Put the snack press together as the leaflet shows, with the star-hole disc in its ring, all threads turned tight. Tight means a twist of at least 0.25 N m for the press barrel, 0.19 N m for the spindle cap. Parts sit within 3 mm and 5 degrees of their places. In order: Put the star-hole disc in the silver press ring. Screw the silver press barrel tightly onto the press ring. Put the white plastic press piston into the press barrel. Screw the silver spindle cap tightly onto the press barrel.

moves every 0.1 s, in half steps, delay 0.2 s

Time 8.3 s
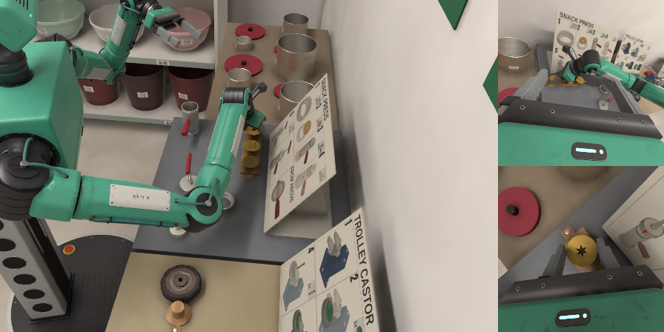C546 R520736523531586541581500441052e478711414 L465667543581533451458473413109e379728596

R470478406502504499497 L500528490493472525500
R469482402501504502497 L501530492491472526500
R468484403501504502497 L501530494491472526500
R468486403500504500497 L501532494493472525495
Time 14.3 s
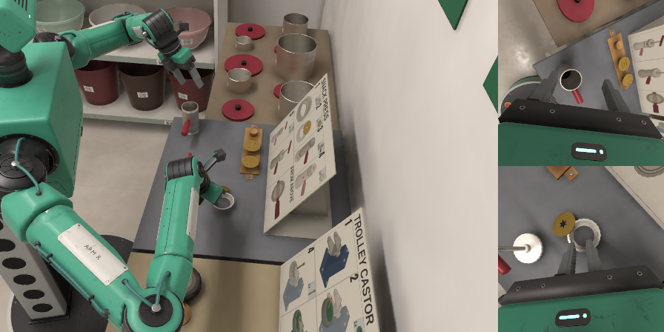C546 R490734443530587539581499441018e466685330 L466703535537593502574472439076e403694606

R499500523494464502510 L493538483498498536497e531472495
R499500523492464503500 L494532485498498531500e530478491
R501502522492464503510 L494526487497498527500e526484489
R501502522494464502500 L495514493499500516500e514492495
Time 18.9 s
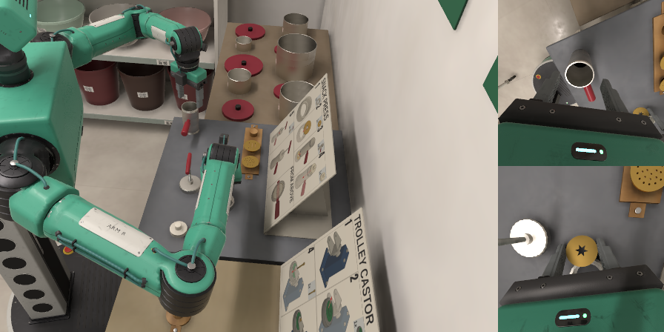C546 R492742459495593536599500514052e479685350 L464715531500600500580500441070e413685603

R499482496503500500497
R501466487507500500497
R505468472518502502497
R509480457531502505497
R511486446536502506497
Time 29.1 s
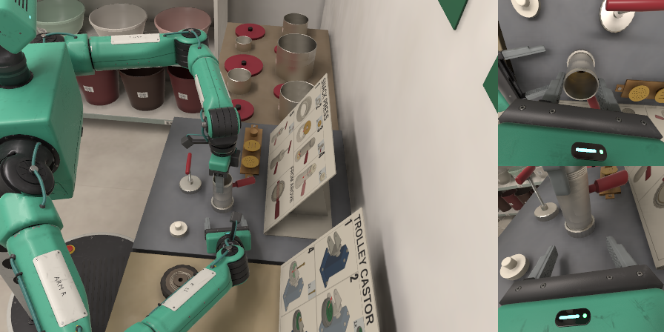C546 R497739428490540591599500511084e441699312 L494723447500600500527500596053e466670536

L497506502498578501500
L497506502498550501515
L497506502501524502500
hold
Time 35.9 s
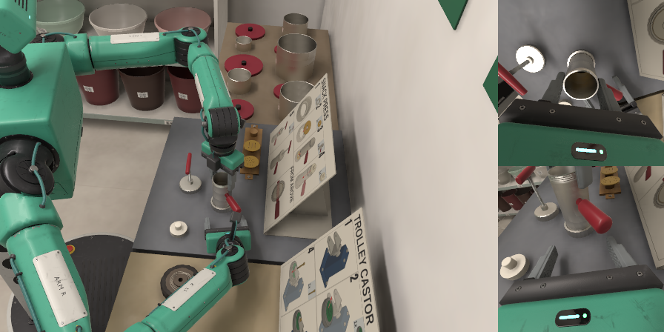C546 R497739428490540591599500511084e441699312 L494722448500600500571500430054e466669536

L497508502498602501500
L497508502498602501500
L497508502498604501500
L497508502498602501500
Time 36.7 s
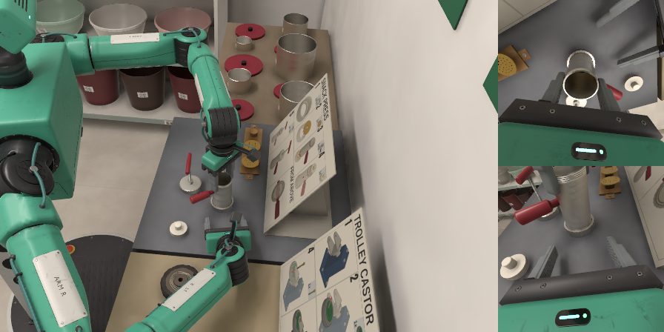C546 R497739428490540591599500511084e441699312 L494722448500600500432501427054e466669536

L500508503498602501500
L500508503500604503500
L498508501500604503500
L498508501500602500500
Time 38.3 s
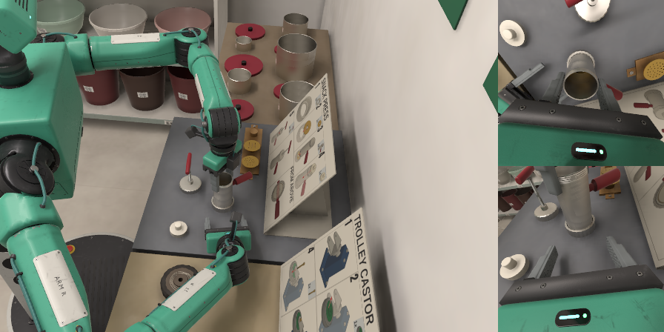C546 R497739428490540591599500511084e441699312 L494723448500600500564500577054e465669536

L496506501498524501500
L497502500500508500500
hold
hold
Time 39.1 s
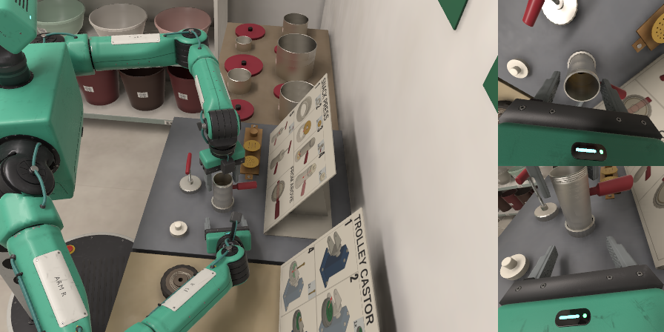C546 R497739428490540591599500511084e441699311 L494724448500600501589500545069e466670536

L498496501500412500500
L497500502502400499500
L497500502502398499500
L498498501500398500500
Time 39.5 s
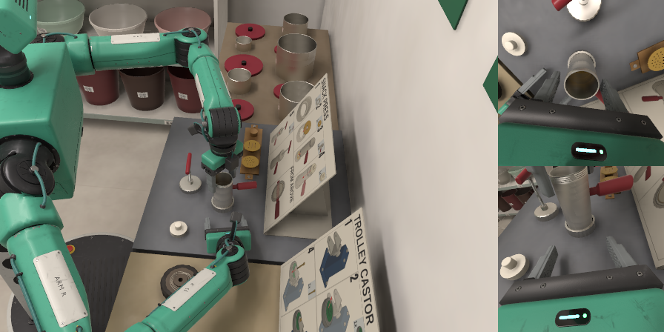C546 R497739428490540591599500511084e441699311 L494723448500600500560500580069e465669536

L498498501500398500500
L498498501502398499500
L497498502502396499500
L497498502500396500500
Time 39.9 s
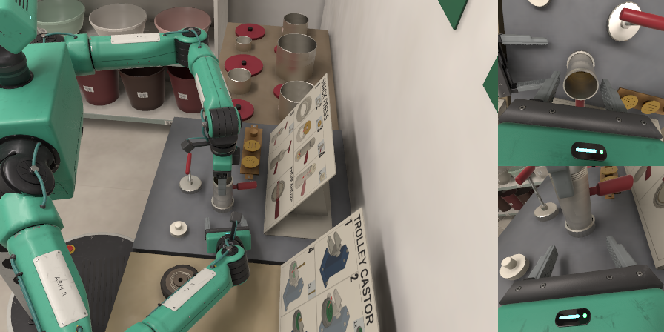C546 R497739428490540591599500511084e441699311 L494723448500600500488500599069e465669536

L497498502500398500500
L498498501502398499500
L498498501502398499500
L497500500500398500500
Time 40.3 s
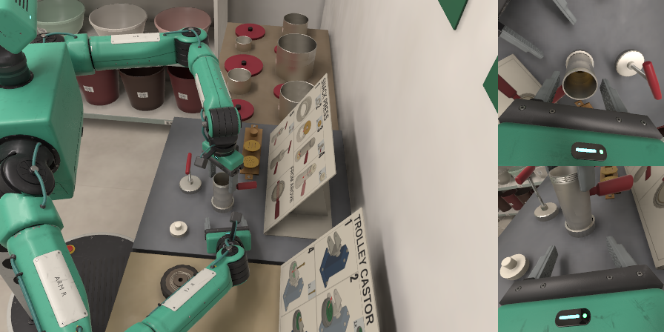C546 R497739428490540591599500511084e441699311 L494723448499600500421499562069e465669536

L498500501499400498500
L497498502502398499500
L497498502502398499500
L498498501502398499500
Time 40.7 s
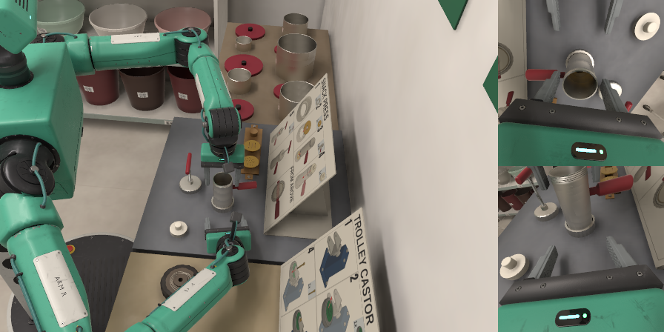C546 R497739428490540591599500511084e441699311 L494723448500600500401500489069e465669536

L498498501500398500500
L498498501500398500500
L497498502502398499500
L497498502502398499500
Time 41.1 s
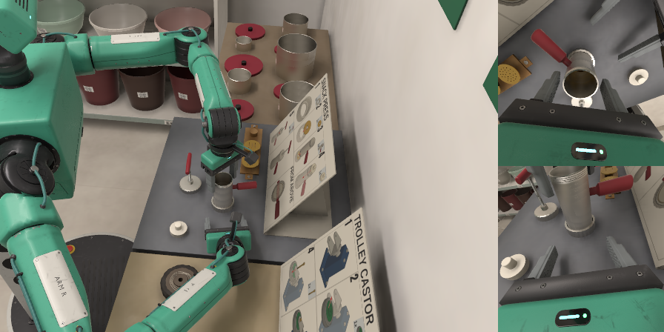C546 R497739428490540591599500511084e441699311 L494723448500600500436500423069e465668536

L497498500502396499500
L498498501500396500500
L498498501500398500500
L497498502502400499500
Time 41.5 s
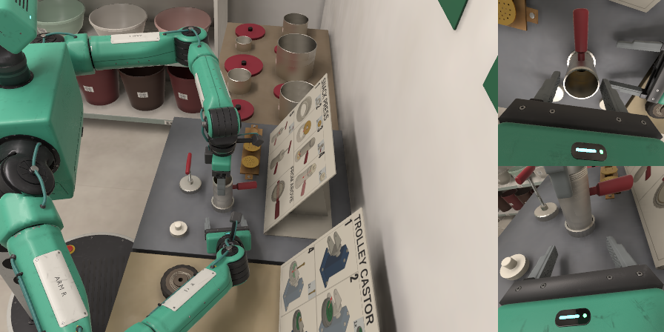C546 R497739428490540591599500511084e441699311 L494723448500600500509500400069e465668536

L497498502502398499500
L498498501500396500500
L498498501500402500500
L498498501502426499500
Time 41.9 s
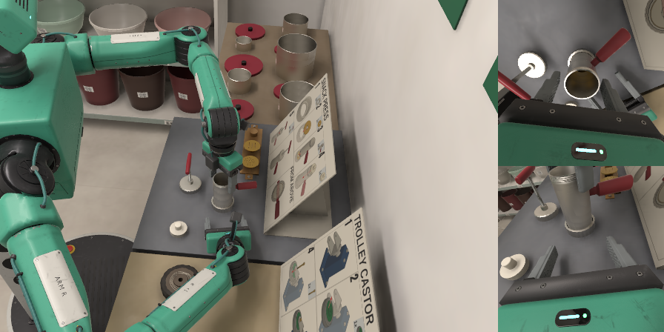C546 R497739428490540591599500511084e441699311 L494723448500600500576500435069e465668536

L497498502502454499500
L497498502500478500500
hold
L498498501
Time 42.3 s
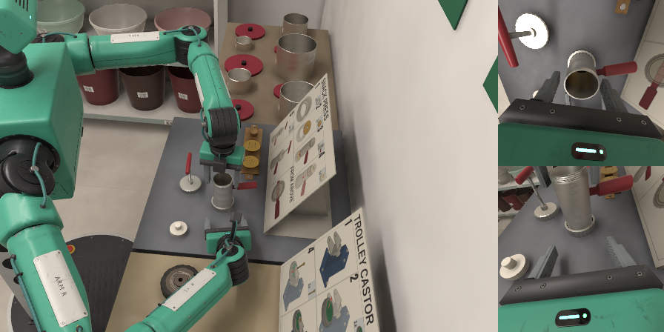C546 R497739428490540591599500511084e441699311 L494723448500600500599500486069e465667536

L498498501500500500460
L498498501500500500460
L498498501500500500460
L497498502500500500490
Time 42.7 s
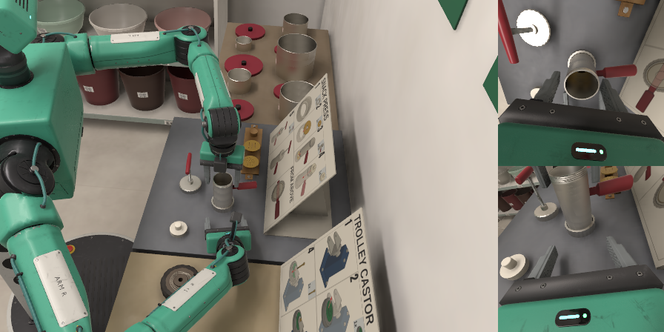C546 R497739428490540591599500511084e441699311 L494723448500600500599500489065e465668536

L497498502500500500490
L497498502500500500490
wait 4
L498502501500516500500
L498506501500536500500
L497508500497564500500
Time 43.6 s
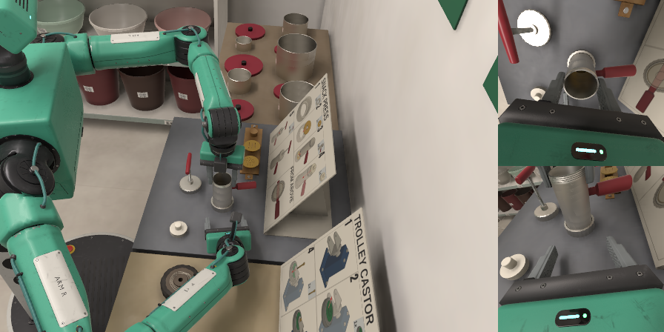C546 R497739428490540591599500511084e441699311 L494723448500600500599500489054e465668536

L497508500498588501500
L498508501498600501500
L497508502500602500500
L497508502500604500500
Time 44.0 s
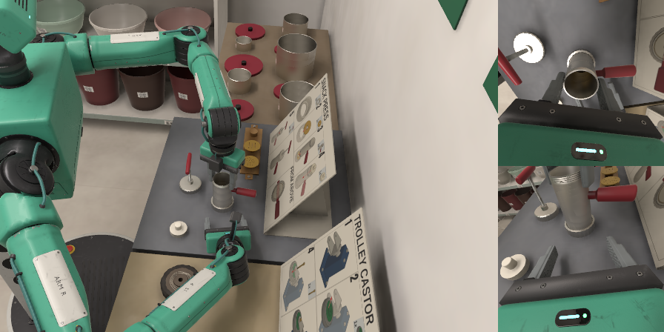C546 R497739428490540591599500511084e441699312 L494723448500600500584500446054e465668536

L497508500500604500500
L497508500498604501500
L497508500498604501500
L496506501498602501500
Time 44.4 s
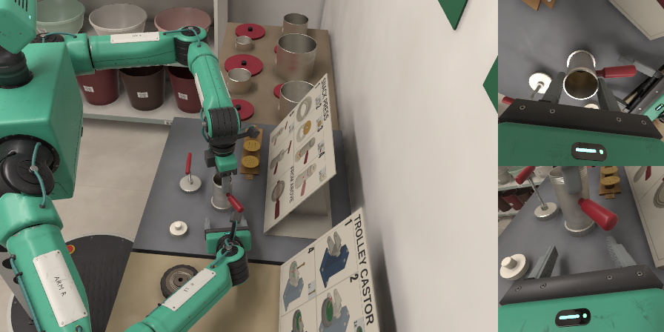C546 R497739428490540591599500511084e441699312 L494723448500600500523500403054e465668536

L496506501498602501500
L496506501498602501500
L497506500498604501500
L497506500498604501500
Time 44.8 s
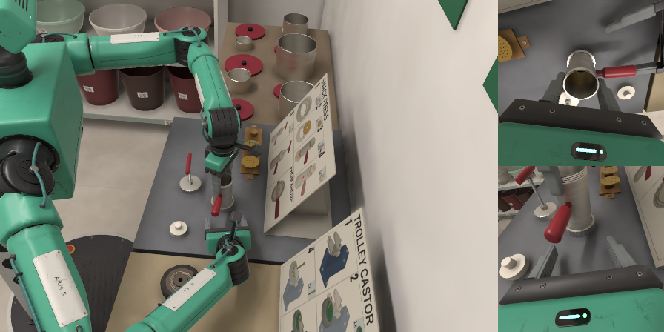C546 R497739428490540591599500511084e441699312 L494723448500600500449500414054e466668536

L496506501498602501500
L496506501498604501500
L496506501498602501500
L496506501500602503500
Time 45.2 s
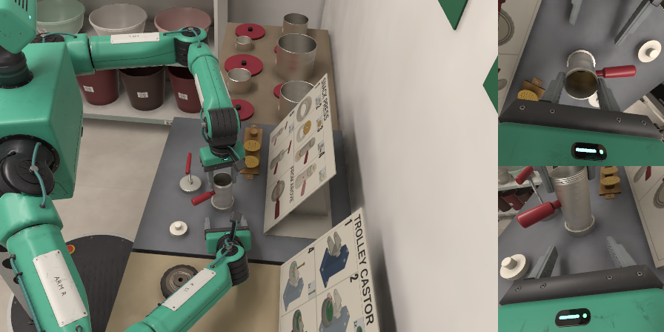C546 R497739428490540591599500511084e441699312 L494723448501600501403501475054e466668536

L496506501500604503500
L496506501500604503500
L496506501500602503500
L497506502500602503500
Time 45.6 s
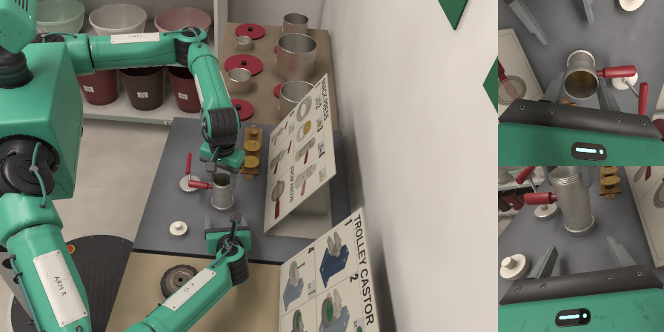C546 R497739428490540591599500511084e441699312 L494723448501600500413501550054e465669536

L497506502500604503500
L497506502500604500500
L497506502500602500500
L497506502498602501500
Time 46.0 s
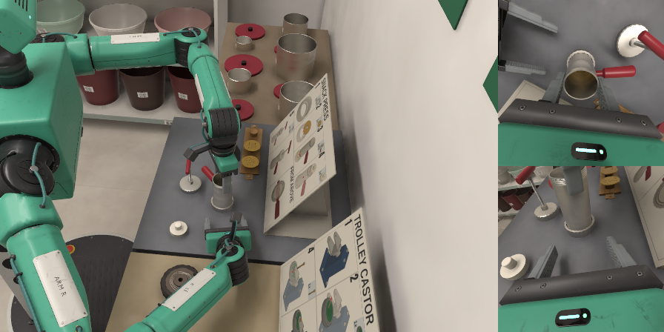C546 R497739428490540591599500511084e441699312 L494723448500600500473500596054e465669536

L497506502500604503500
L497506502500604500500
L498506501500598500500
L498506501498576501500
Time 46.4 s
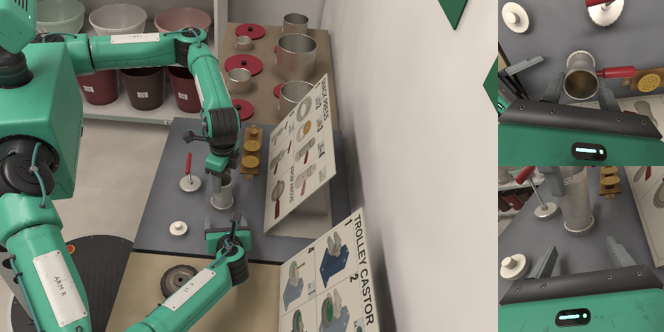C546 R497739428490540591599500511084e441699312 L494723448500600500547500588054e465669536

L498506501498550501515
L497506502500524500500
L497506502500508500500
L497498500
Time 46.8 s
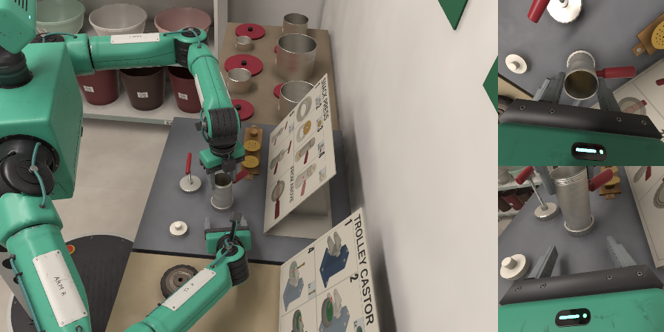C546 R497739428490540591599500511084e441699312 L494723448500600500587500548058e465669536

hold
hold
hold
L497494502500484500500
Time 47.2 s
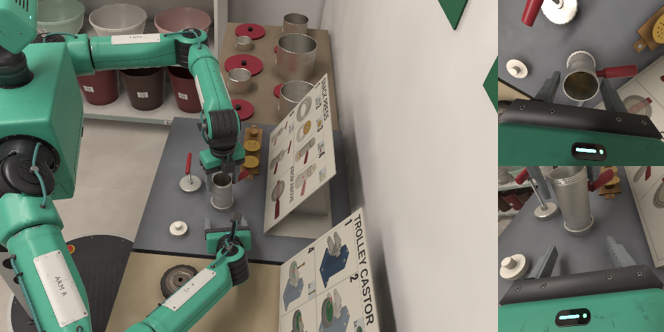C546 R497739428490540591599500511084e441699311 L494724448500600500589500545069e465670536

L497490502500464500500
L498492501500436500500
L498496501500412500500
L497498502500402500500
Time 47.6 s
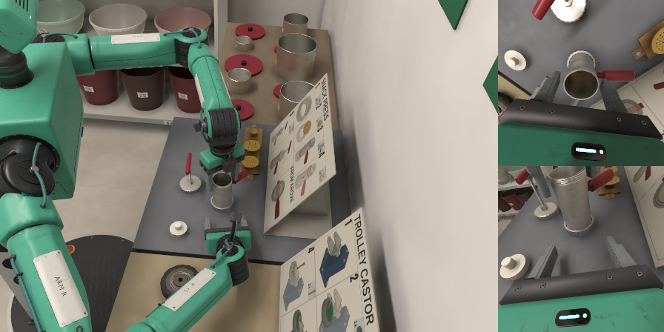C546 R497739428490540591599500511084e441699311 L494723448500600500579500562069e465669536

L497498502502400499500
L498498501502400499500
L498500501500400500500
L497500502500400500500
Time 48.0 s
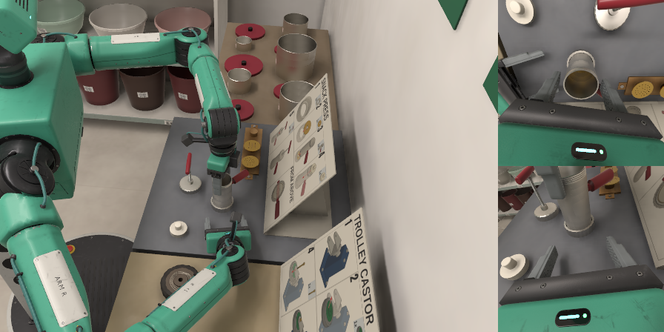C546 R497739428490540591599500511084e441699311 L494723448500600500517500599069e465669536

L497498502500400500500
L498498501500400500500
L498498501500400500500
L498498501502398499500
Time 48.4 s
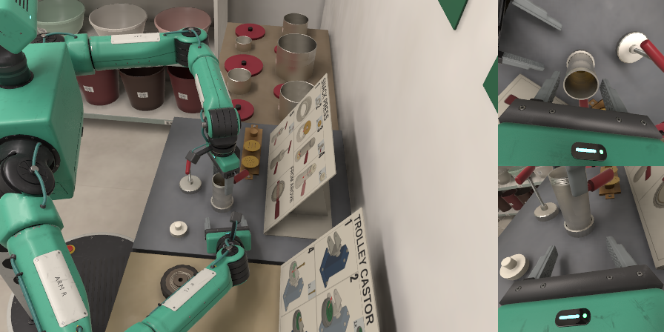C546 R497739428490540591599500511084e441699311 L494723448500600500445500583069e465669536

L497498502502400499500e500490497
L497498502500400500500
L498498501500398500500
L498498501502398499500
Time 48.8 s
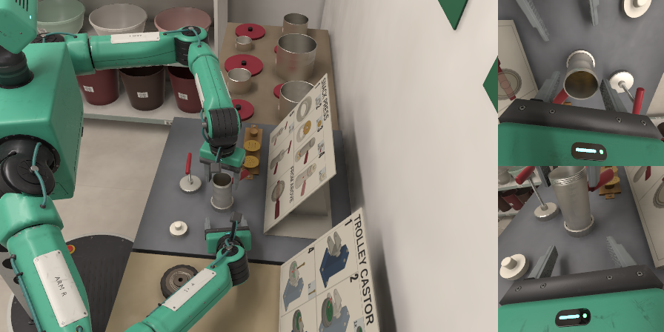C546 R497739428490540591599500511084e441698311 L494723448500600500402500522069e466668536

L498498501502400499500
L497498502502400499500
L497498502500400500500
L497498502500400500500
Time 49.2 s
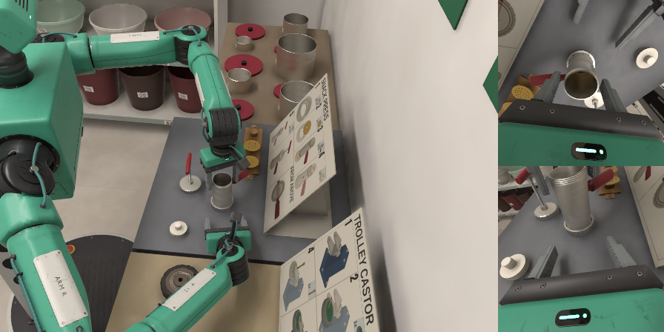C546 R497739428490540591599500511084e441698312 L494723448500600500414500448069e466667536

L498498501502400499500
L498498501502398499500
L497498500502398499500
L497498502500400500500
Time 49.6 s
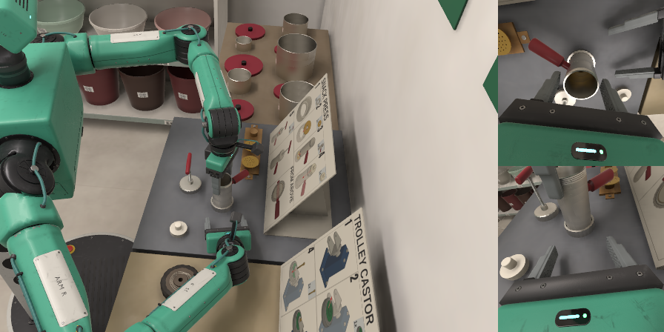C546 R497739428490540591599500511084e441698312 L494723448500600500473500404069e465667536

L497498502500400500500
L498498501502400499500
L498498501502400499500
L498498501500400500500
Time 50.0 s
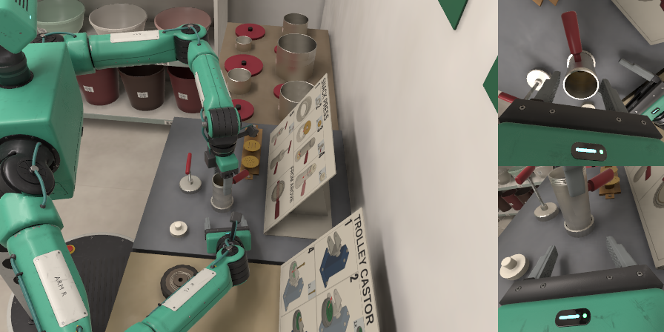C546 R497739428490540591599500511084e441698312 L494723448500600500548500412069e465666537

L497500502500404500500
L497498502500426500500
L498498501500454500500e500508500
L498498501500478500500
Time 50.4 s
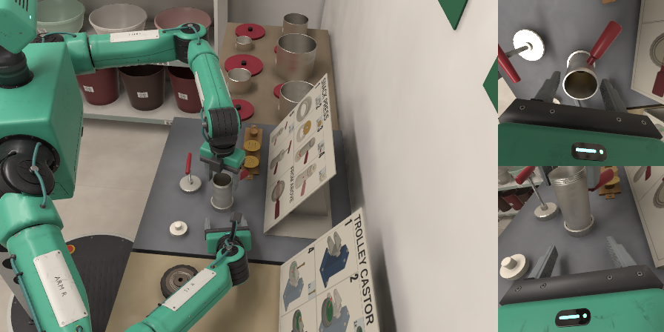C546 R497739428490540591599500511084e441698312 L494723448500600500594500466069e465666536

hold
L497498500500498500500
L496498501500500500460
L497498502500500500460
